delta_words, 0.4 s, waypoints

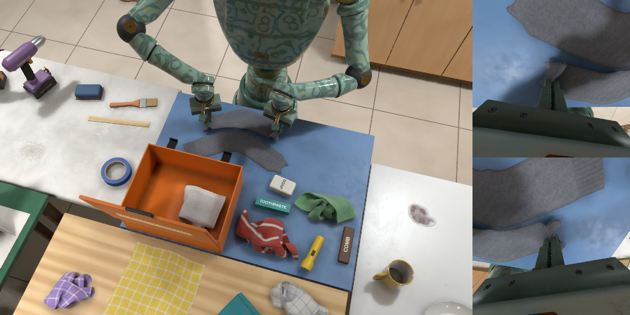R -136 1326 886, 0 100 0, -98 0 -18, 3. L 131 1325 841, -1 100 0, -87 0 49, 3. Base. Camera 1368, -2 88 48, 100 2 0

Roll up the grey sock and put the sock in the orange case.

R left 1 up 39 near 1 tipaway 0 close 1 L up 39 tipaway 0 close 2 B500500500
